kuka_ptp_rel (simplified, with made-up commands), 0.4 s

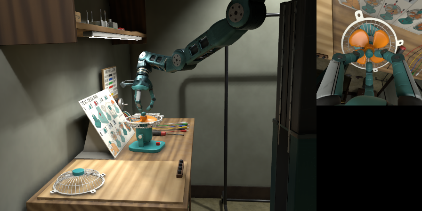R joints 51 56 41 37 -115 70, 465 -375 199, 0 0 -100, -35 -94 0, 31, tips 0 -24 153, 20 12 153, -20 12 153. Torso joints 817. Base. Camera 383 1102 495, 1 -98 -19, -100 0 -3

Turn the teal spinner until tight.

PTP_REL {A1 0.05, A2 -0.28, A3 0.32, A4 0.31, A5 0.63, A6 1.04}
GRIP(14.9)
SET_thumb({thumb_x 0.0, thumb_y 7.2, thumb_z 0.3})
SET_index({index_x -6.4, index_y -3.8, index_z -0.2})
SET_middle({middle_x 5.7, middle_y -3.5, middle_z 0.0})
